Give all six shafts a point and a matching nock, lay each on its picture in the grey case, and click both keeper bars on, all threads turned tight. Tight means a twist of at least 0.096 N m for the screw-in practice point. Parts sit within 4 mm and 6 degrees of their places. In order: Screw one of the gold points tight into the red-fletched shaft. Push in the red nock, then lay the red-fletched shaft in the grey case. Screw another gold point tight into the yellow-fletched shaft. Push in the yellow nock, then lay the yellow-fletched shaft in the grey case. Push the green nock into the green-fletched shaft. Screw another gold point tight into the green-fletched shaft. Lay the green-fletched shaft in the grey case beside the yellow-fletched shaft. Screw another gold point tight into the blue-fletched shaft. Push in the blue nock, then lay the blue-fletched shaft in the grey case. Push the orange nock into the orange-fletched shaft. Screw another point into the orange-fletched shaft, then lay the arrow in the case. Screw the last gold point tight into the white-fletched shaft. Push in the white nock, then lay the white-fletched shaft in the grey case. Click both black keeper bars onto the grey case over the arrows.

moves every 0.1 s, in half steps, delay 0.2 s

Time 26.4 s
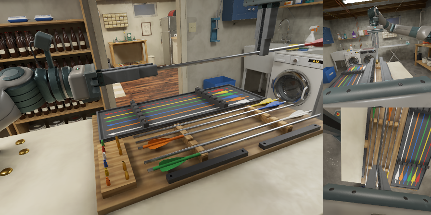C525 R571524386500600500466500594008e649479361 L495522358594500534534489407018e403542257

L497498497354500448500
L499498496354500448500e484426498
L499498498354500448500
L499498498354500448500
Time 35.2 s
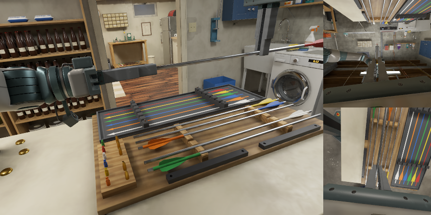C525 R571524386500600500466500594008e650479361 L496521359594500534466501594007e400499260

L500498498648500553500
L499498498648500553500
L499498496646500552500
L499498496646500552500
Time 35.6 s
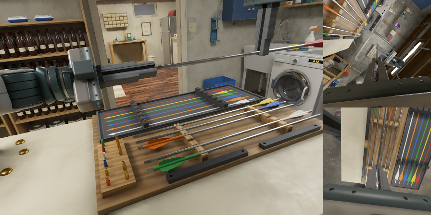C525 R571524386500600500466500594008e650479361 L496521359594500534479422559007e398511258

L499498496646500552500
L500498498648500553500e512572501
L500498498648500553500
L500498498648500553500
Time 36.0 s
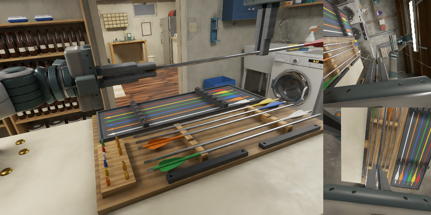C525 R571523386500600500465500594008e650479361 L496521358594500534508402480007e399523257

L501498496646500552500
L499498496648500553500
L499498496648500553500e528570511
L499498498648500553500
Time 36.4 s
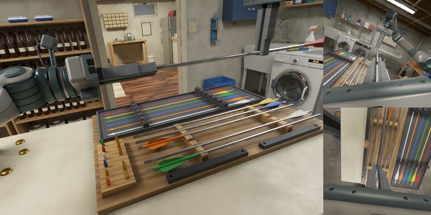C525 R571524386500600500466500594008e650479361 L496521359594500534531456416007e401535257

L499498498627500546500
L499498498591500533500
L499498498553500519500
hold
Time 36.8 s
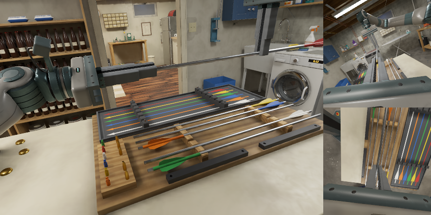C525 R571524386500600500466500594008e649479361 L495521359594500534532537413008e406546258

hold
hold
hold
hold
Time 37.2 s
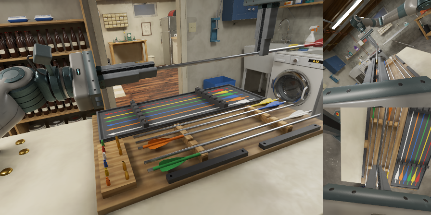C525 R571524386500600500466500594008e649479361 L495522359594500534529552420008e407549259

hold
hold
L497496495
hold
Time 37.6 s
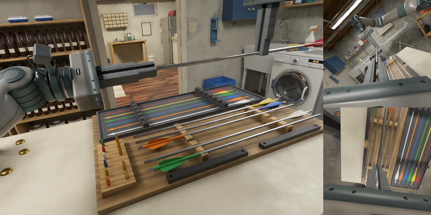C525 R571524386500600500466500594008e649479361 L495522359594500534529552420008e407549259

hold
L499498496502500500512
hold
hold
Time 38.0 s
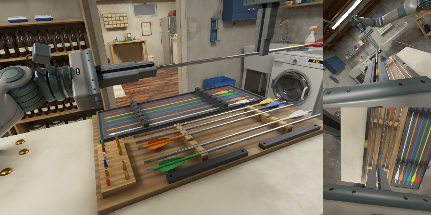C525 R571523386500600500466500594008e649479361 L495521359594500534529552420008e407549259

hold
R500496498 L495498495
R506496499 L487498493
R512496501500506500500 L474500489493500502504
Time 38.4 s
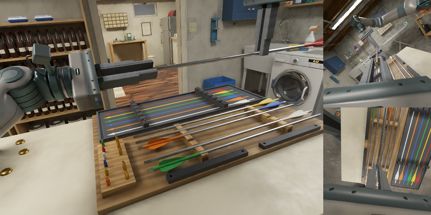C525 R571524386500600500466500594008e649479361 L495521358594500534529553420020e407549259

R518498502500516500500 L460506488482498506500
R518498502500532500500 L447518489460494511500
R514498501500554500500 L440532493436490517500
R508496500500574500500 L436546499414484524500
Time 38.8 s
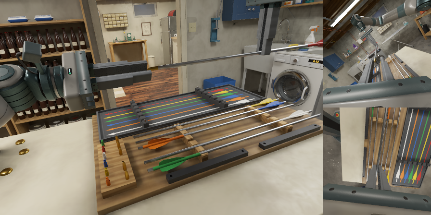C525 R574524387500600500471500596008e651479361 L491522357594504535529549417024e405548257

R500496498500590500500e499490498 L434554502400476531500
R497496497502598500500 L434562502395468534500
R495498497502602500500 L433564504394458536500e494344525
R495498495500604500500e494486499 L435568505398448539500
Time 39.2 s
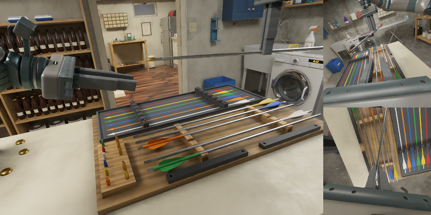C525 R575523388500600500513500599008e652480360 L481530358588533534533509406024e399530255

R495498495500606502500 L435568505404440540500
R495496495500606502500 L435570505409432544500
R495498495500606500500 L437572505417426545500
R495496495500606500500e492484498 L438574508425418547500
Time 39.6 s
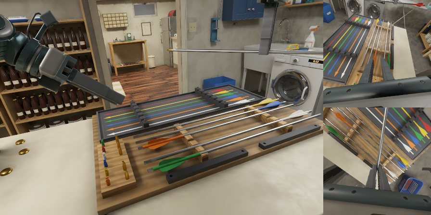C525 R574523387500600500567500574008e652477359 L470542359568568527560468427024e399505259

R495496495500606500500 L438574508432414551500
R495496495502606500500 L441576506442410554500
R495498495502606500500 L445576505449410556500
R495498495500606500500e492482498 L453578505460418552500
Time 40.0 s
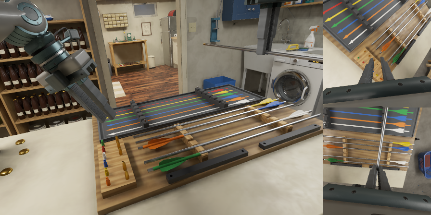C525 R573523387500600500598500522008e651475359 L460555360537592515592467479024e407488268

R493498494500606500500 L462578505473432545500
R493496494500606500500 L475580502482454531500
R493496494500606500500 L486578499491474518500
R493496494500602500500e493482496 L495568497
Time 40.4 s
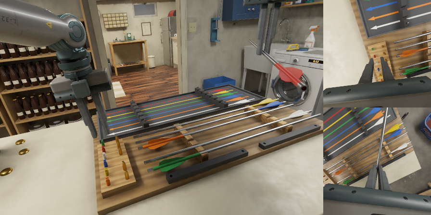C525 R573523387500600500592500461008e651473358 L453568362506600503596494527024e420479281

R495496495500596500500 L499554498
R495496495500582500500 L500538498
R497498495500562500500 L500524498
R497498497500540500500
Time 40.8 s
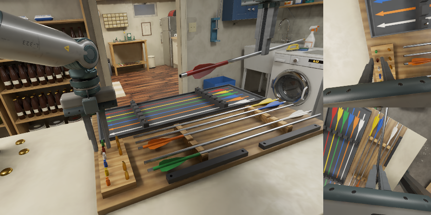C525 R572523386500600500556500417008e650470357 L452579362500600500594500534024e423483286

R499498498 L499504496
R499498496500508498500
hold
L500498498
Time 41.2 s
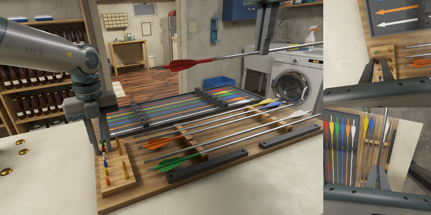C525 R571523387500600500535500406008e650469357 L452581362500600500594500534024e423485286

L500498498
hold
R500496498500502500500
hold
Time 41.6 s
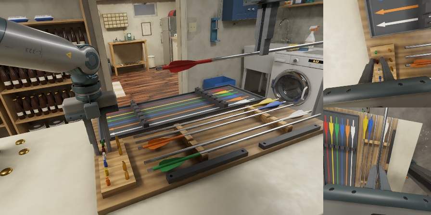C525 R571523386500600500535500406008e650469357 L452581362500600500594500534024e423485286

L501498496
hold
R499498496 L501498496
L501498496500500500476
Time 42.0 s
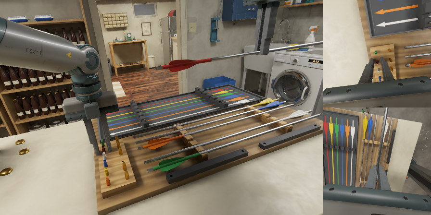C525 R571523386500600500534500406008e650469357 L452581362500600500594500534024e423485286

hold
hold
hold
L499494498
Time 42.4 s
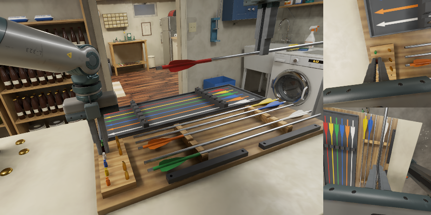C525 R571523386500600500534500406008e650469357 L452581362500600500594500534008e423485286

L499488498
L501474496500500498500
L503456495501500494500
L512438493506500485500
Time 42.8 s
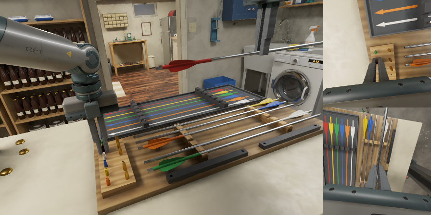C525 R571523386500600500534500406008e650469357 L452581362500600500594500534007e423484286

L525422492512498468500
L540412489519498449500e436504433
L549404485523500430500
L558400481528500418500
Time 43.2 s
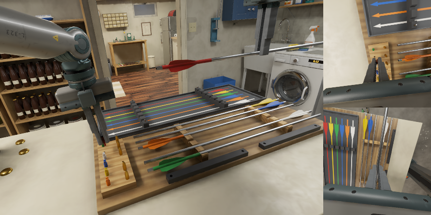C525 R571523386500600500534500406008e650469357 L455571361511599504593489534007e420482282

L561396480532500411500
L561394480533500409500
L559390479533500409500
L557386479533500409500
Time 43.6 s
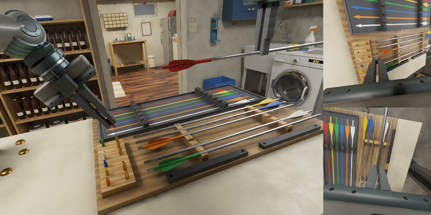C525 R571523386500600500534500406008e650469357 L464555359552583519578445529007e406488267

L555384478533500407500
L550388479532500411500
L548394481531500415500
L547410487525498430500
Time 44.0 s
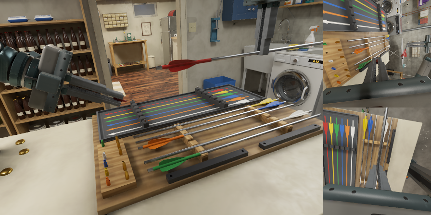C525 R571523386500600500534500406008e650469357 L474536356585543531541410515007e396507254

L551434494519498447500
L549458502512500466500
L542480506
L530490505
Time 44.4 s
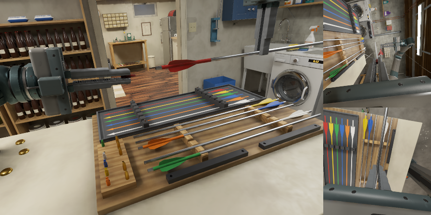C525 R571523386500600500534500406008e650469357 L482523354594506535505400502007e396527249

L516496502
hold
hold
hold
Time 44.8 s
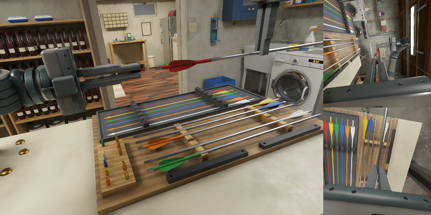C525 R571523386500600500534500406008e650469357 L487521356594500534500400500007e398531252

hold
hold
hold
hold
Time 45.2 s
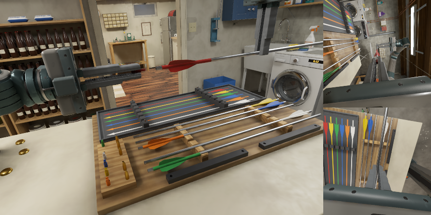C525 R571523386500600500534500406008e650469357 L487521356594500534500400500007e398531252

L504500499
L510500500e502496507
L519500505
L525500506
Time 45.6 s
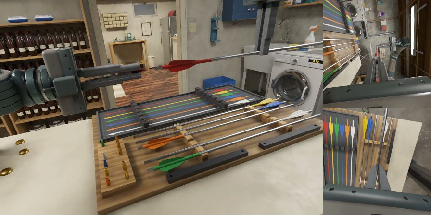C525 R571523386500600500534500406008e650469357 L487521356594500534500400500007e398531252

L529500509
L527500509
L525498506
L523498506
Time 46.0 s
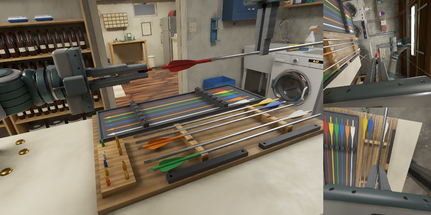C525 R571523386500600500534500406008e650469357 L491522357594500534500400500007e399531254

L521498505500498500500
L523498506
L523498506
L524498504
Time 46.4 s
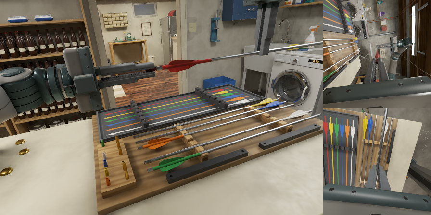C525 R571523386500600500534500406008e650469357 L495522359594500535500400500007e400531257

L524498502
hold
L509498496
L499498494
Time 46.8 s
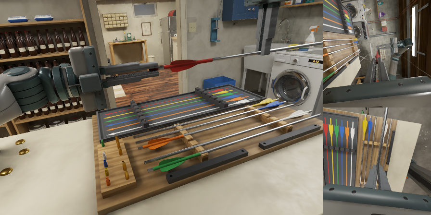C525 R573523387501600500534499406008e650469357 L497522360594500535500400500007e401531258

L494498490
L490498491
L492498492
hold
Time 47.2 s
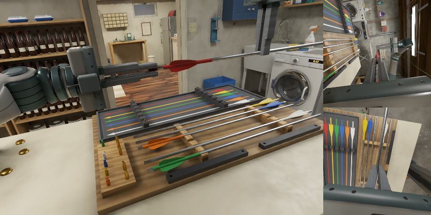C525 R572523386501600500534500406008e650469357 L496522359594500535500400500007e400531257

hold
hold
L499498498500500500512
hold
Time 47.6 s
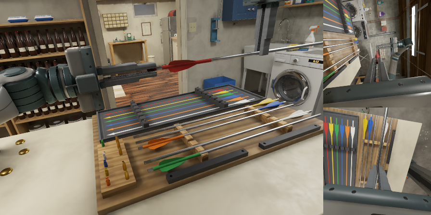C525 R571523386501600500534500406008e650469357 L496522359594500535500400500007e400531257

R504496499 L493498494
R510498502502498500500 L483500492500500502505
R512498511502490500500 L465510491497500514500
R511500523504480501500 L448524495491500529500
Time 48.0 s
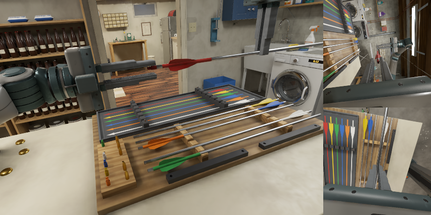C525 R572523386500600500534500406008e650469357 L495522359594500535500400501025e400531257

R504504542506460499500 L435550507481500553500
R493508560508442500500 L423576518473500576500
R478512575511422498500e466502522 L418600531464500596500
R466514586513410499500e456502526 L413614536459500609500
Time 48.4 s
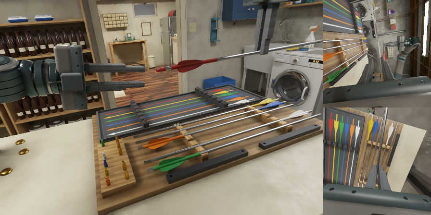C525 R573524391500600502548502412008e651471357 L487527359592519534518402507024e398523255

R459518593515402498500e449502531 L412624540457500615500
R454518594517398498500e447506532 L411628542459498618500
R450522593518398494500 L416628541459498616500
R447524592518398494500 L425620539463498610500
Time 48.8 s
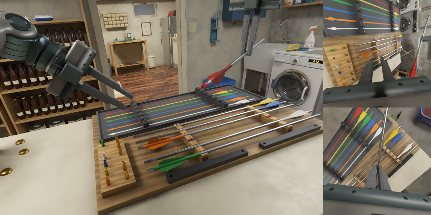C525 R568527406498600507585505447008e645472361 L474547365564574522569432526024e404495266

R443526591520398493500 L439596532469500591500
R441528590521398491500 L457568523479500569500
R437528588522398487500e428514532 L474538512488500540500
R434528585522398485500e424516531 L489518502e543500533
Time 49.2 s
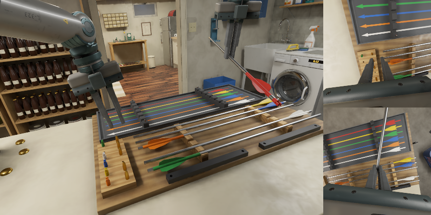C525 R559531422495599514600504504008e636473366 L462566372513599504593487535024e426480287

R432530584523398483500e423518530
R430534586523400483500e418524531
R428538585523400481500
R426540585524400479500
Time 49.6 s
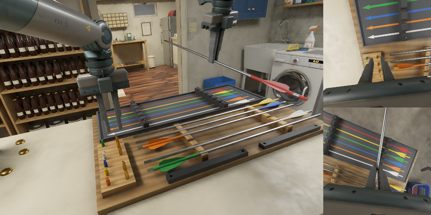C525 R548537436493597522580492559008e624476371 L459569373500600500594500535024e435478294

R422542584524400477500
R420544581525402475500
R417546578525406475500
R416550572525410475500
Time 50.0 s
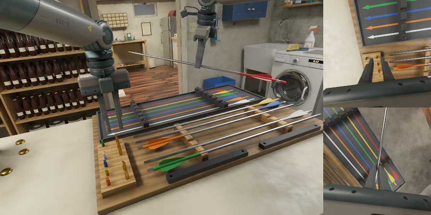C525 R537544451490595528533476591008e611481376 L460569373500600500594500535024e436478294

R420556559522422477500
R424564541519438482500
R430572518513460489500
R436578499510478494500
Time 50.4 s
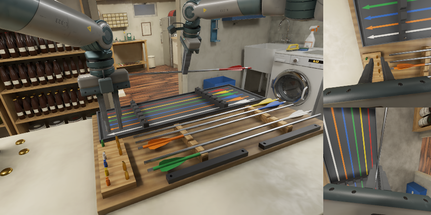C525 R523553463488593534482464592008e594488379 L460569373500600500594500535024e436478294

R445580489505490497500
R458578486
R470572487
R484562490
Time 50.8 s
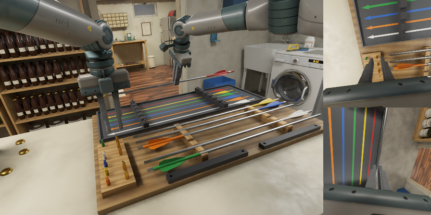C525 R513566464487592537468461587008e584496380 L460569373500600500594500535024e436478294

R491548494
R496538493
R498528493
R499522494
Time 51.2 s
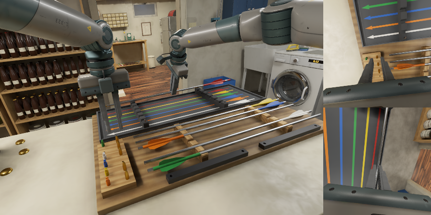C525 R510577463487592537468461587008e581502380 L460569373500600500594500535024e436478294

R501514496
R500508498
hold
hold
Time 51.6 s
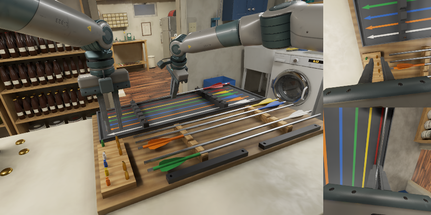C525 R510581463487592536468461586008e581504380 L460569373500600500594500535024e436478294

R500500498
hold
hold
R500498498502500499510
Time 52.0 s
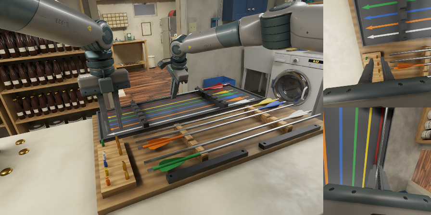C525 R510581463486592536468461587008e581505380 L460569373500600500594500535024e436478294

hold
hold
R499496496
R499492494e484494498
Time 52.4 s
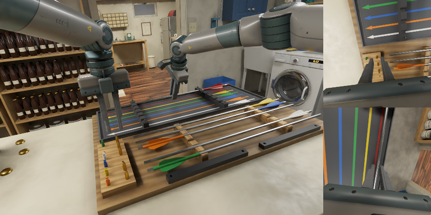C525 R510582463486592537468461586018e581505380 L460570373500600500594500535024e436478294

R502486492e490490498
R503468488500500500503e496482499
R507450481498500500500e509476498
R517436465496500499500
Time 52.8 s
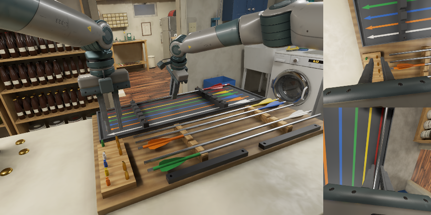C525 R510581463487592537468460586019e581503380 L460569373500600500594500535024e436478294

R532430446490500498500
R551438418485500494500
R567454393479500493500
R580470374476500490503
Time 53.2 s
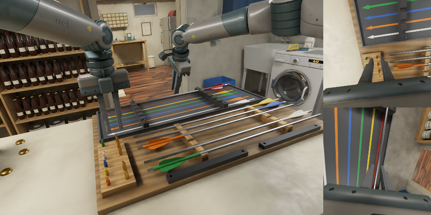C525 R513571457487593535468463587021e587497380 L460569373500600500594500535024e436478294

R589486363472500489500
R591496357472500489500
R591506357470500488500e586486486
R588512359469500490500
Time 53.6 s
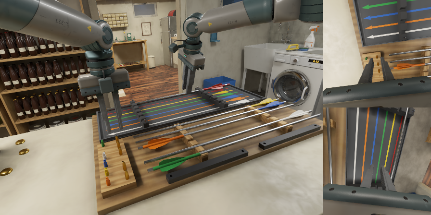C525 R526566437492597523466476591024e603490379 L460569373500600500594500535024e436478294

R587520365472500489500
R574522382476500490500
R558520407479500493500
R538514437
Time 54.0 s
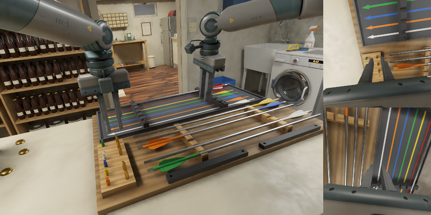C525 R541569415497600508465491593024e619488376 L460569373500600500594500535024e436478294

hold
hold
R502498492
R501498496499500498500
